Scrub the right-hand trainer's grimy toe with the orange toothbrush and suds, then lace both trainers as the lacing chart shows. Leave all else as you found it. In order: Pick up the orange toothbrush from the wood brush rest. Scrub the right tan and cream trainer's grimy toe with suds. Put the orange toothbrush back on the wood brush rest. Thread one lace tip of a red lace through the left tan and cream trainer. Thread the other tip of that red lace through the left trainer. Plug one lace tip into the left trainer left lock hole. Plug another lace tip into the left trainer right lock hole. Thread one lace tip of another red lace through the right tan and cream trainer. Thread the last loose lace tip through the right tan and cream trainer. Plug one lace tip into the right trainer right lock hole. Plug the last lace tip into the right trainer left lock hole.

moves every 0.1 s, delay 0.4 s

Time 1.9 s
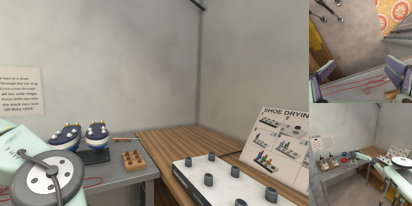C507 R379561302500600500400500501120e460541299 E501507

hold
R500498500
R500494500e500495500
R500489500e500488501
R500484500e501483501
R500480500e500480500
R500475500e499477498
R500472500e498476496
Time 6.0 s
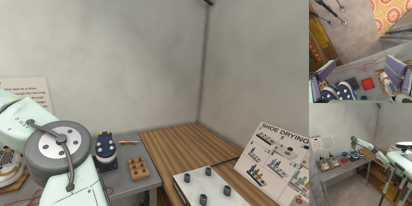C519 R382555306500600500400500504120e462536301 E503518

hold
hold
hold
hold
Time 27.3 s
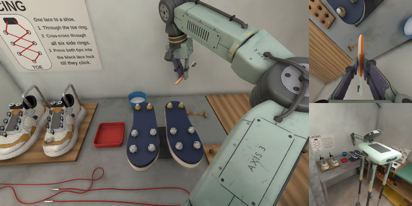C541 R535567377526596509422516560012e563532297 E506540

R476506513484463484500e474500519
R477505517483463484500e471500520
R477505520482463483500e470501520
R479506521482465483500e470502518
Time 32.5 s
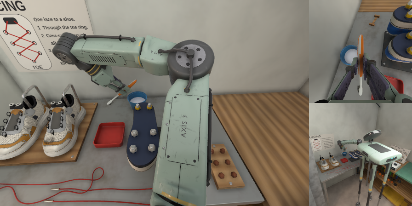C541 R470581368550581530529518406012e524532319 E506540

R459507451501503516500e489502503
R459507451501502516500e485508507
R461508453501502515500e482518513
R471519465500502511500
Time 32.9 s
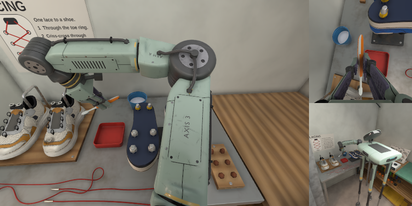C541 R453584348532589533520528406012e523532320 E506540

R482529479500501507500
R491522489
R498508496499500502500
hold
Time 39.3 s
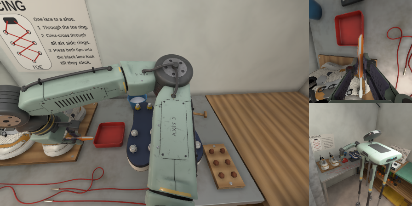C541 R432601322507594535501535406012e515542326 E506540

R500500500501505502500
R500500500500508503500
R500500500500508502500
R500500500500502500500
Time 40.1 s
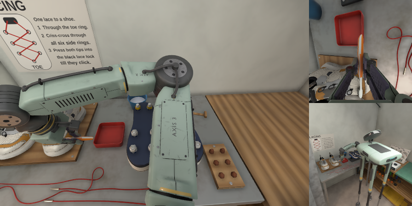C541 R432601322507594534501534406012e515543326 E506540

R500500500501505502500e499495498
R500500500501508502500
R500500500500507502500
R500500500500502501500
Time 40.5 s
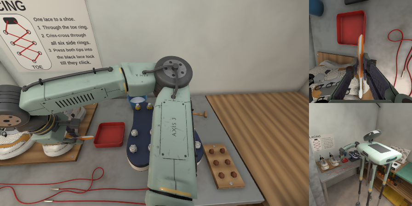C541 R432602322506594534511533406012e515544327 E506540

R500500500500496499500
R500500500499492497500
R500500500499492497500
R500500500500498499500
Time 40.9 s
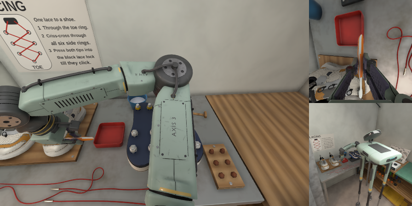C541 R432602322507594534502534406012e515543326 E506540

R500501500501505502500
R500501500501508503500
R500500500500508503500
R500500501500502500500
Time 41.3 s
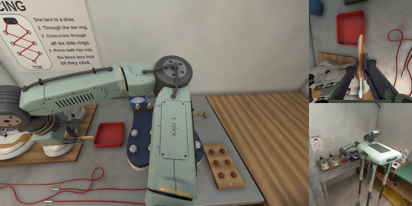C541 R432602322507594534511533406012e515543326 E506540

R500500500500496498500
R500500500500495498500
hold
hold
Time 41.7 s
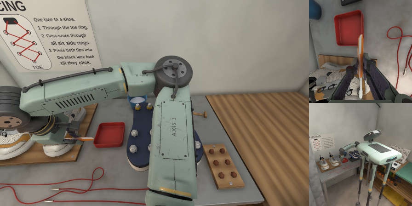C541 R432602322507594534501534406012e515543326 E506540

hold
R500500500499497499500
R500500500499494498500
R500501500500498499500
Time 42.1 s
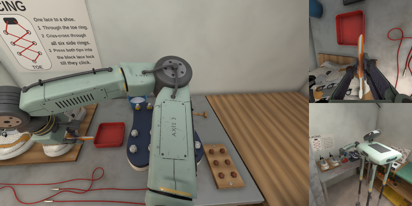C541 R432602322507594535506534406012e515543327 E506540

R500501500501505502500e500496498
R500500500501509503500
R501500500500508502500
R500500500500501501500
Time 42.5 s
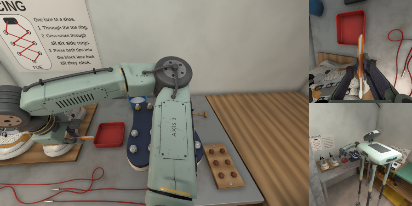C541 R432602322507594534511533406012e515544327 E506540

R500500500500495499500
R500500500499492497500
R500500500499493497500
R500500500500498499500
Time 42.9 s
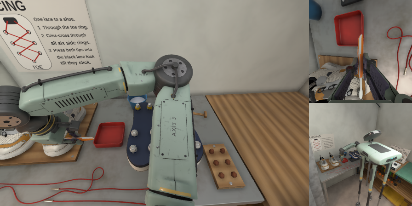C541 R432602322507594534501534406012e515542326 E506540

R500500500501505502500
R500501500501508503500
R500501500500508503500
R500500500500502500500
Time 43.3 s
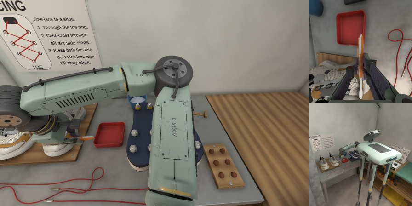C541 R432602322507594534511533406012e515543326 E506540

R500500500500495498500
R500500500499492497500
R500500500499492497500
R500500500500498499500e500497499
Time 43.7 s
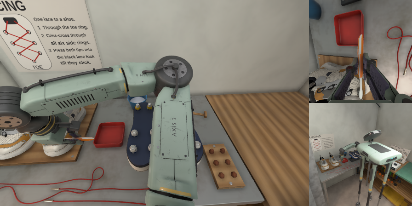C541 R432602322506594534501534406012e515543327 E506540

R500501500501505502500
R500500500501509503500
R500500500500508503500
R500500500500501501500
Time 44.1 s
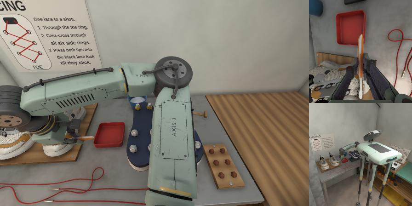C541 R432602322507594534511533406012e515544327 E506540

R500500500500495498500
R500500500500492497500
R500500500499492497500
R500500500500498499500
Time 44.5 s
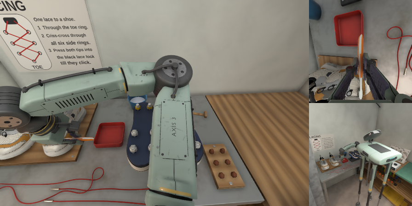C541 R432602322507594534501534406012e515543326 E506540

R500500501500505502500
R500501500501509503500
R500501500500508503500
R500500500500502500500
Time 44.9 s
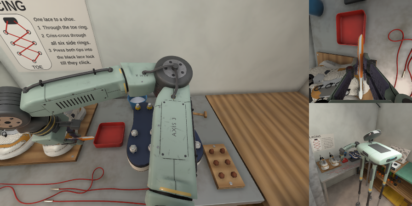C541 R432602322506594535511534406012e515544327 E506540

R500500501500496498500e500497499
R500500500500492497500
R500501499499492497500
R500501500499498499500
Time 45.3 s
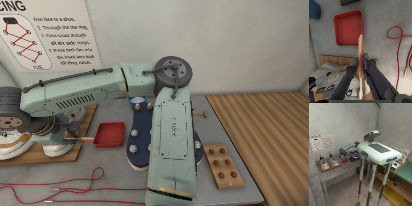C541 R432602322506594534501534406012e515544327 E506540

R500500500500505502500
R500500500501508503500
R500500500501508502500
R500500500500502500500
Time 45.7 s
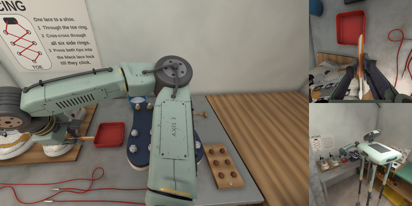C541 R432602322507594534510534406012e515543327 E506540

R500500500500495498500
R500500500500492497500
R500500500499492497500
R500500500500498499500
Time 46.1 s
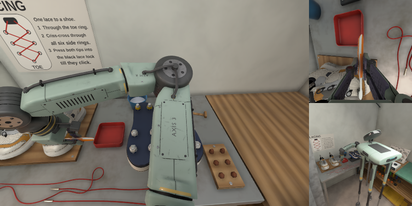C541 R432602322507594534501534406012e515543327 E506540

R500501500500505502500
R500501500501508503500e501497499
R500500501501508503500
R500500500500502501500
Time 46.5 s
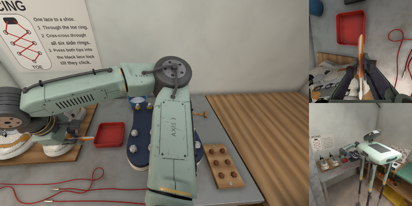C541 R432602322507594534511534406012e515544327 E506540

R500500500499495498500
R500500500499492497500
R500500500500493497500
R500500500500498499500
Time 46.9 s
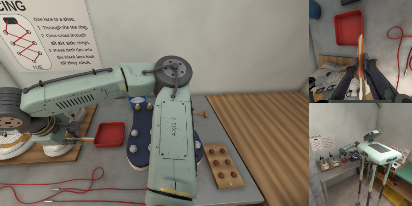C541 R432603322507594535501535406012e515543326 E506540

R500500500500505502500
R500500500501509503500
R500500500501508503500
R500501500500501501500
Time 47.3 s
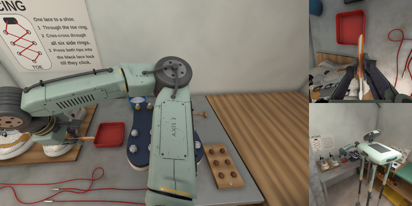C541 R432603322507594534509534406012e515544327 E506540

R500500500499495498500e501499500
R500500500499492497500
R500500500500492497500
R500501500500498499500
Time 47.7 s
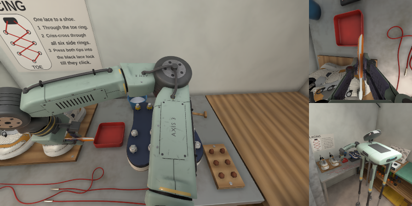C541 R432603322507594535502535406012e515544327 E506540

R500500500500505502500
R500500500501509503500
R500500500501508503500
R500500500500501500500
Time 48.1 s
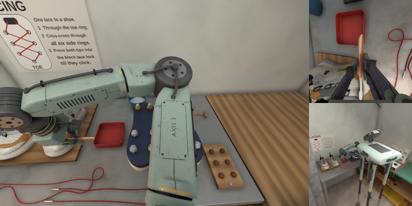C541 R432603322506594534509534406012e515544327 E506540

R500500500499495498500
R500501500499492497500
R500501500500492497500e501497499
R500500500500498499500
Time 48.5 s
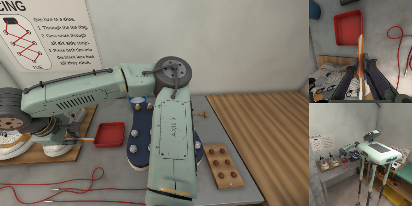C541 R432603322507594535502535406012e515544327 E506540

R500500500500505502500
R500500500501508503500
R500500500501508503500
R500500500500502501500
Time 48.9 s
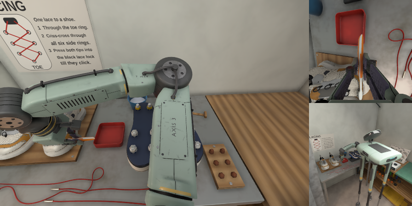C541 R432603322506594535511534406012e515544327 E506540

R500500500499495498500
R500500500499492497500
R500500500500492497500
R500500500500498499500
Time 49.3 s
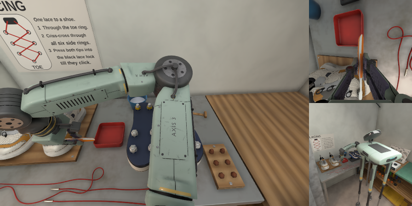C541 R432603322507594535501535406012e515543326 E506540

R500500500500505502500
R500501500501508503500
R500501500501508503500
R500500500500502500500
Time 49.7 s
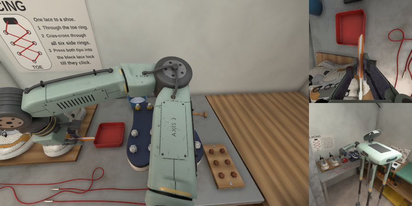C541 R432603322507594534511534406012e515544327 E506540

R500500501499496498500
R500500500500495498500
hold
hold
